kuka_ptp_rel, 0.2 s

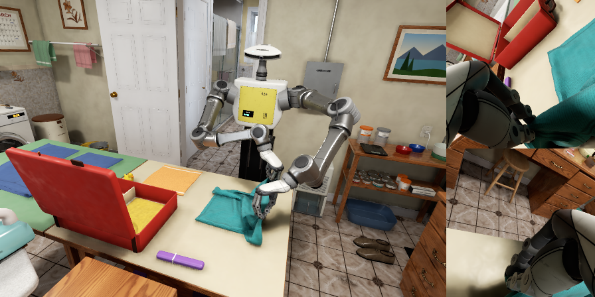R joints 58 11 -61 105 43 -81 29, 533 171 940, -2 -10 -99, 48 87 -10, 0, tips 17 41 135, 25 54 135, 9 53 137, -11 47 60. L joints 86 49 -118 70 10 24 64, 785 169 938, 30 -8 -95, -26 95 -16, 0, tips 17 -41 135, 28 -55 136, 7 -56 136, -11 -51 131. Torso joints 752. Base. Camera 1495 225 1497, -88 -27 -40, -31 95 4

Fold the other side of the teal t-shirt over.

R: PTP_REL {A1 0.07, A2 -2.07, A3 -0.98, A4 -3.37, A5 -0.34, A6 0.73, A7 0.37}
L: PTP_REL {A1 -1.91, A2 -0.03, A3 0.49, A4 -2.11, A5 0.40, A6 1.89, A7 -1.31}
